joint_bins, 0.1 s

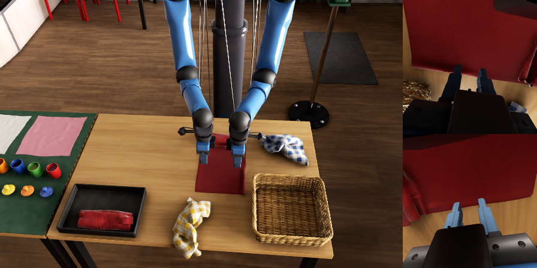R joints -18 20 84 0 -104 -72, 530 -67 56, -1 0 -100, 100 0 -1, 31. L joints -18 21 82 0 -103 -72, 540 68 56, 0 0 -100, -100 0 0, 31. Torso joints 685. Base. Camera 1458 51 1156, -69 -9 -72, -10 99 -3

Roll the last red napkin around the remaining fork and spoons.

130 138 113 128 133 126 83 130 136 114 128 133 126 83 128 128 128 128
